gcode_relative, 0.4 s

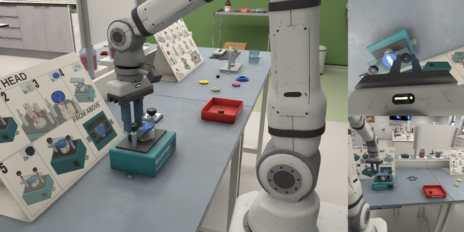R 435 -59 131, 0 -1 -100, 37 93 -1, 27. Camera 103 647 484, 28 -88 -39, -95 -30 -1

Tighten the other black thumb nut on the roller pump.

G91 G1 X0.1 Y0.0 Z0.0 A0.0 B0.0 C-37.7 S0.0
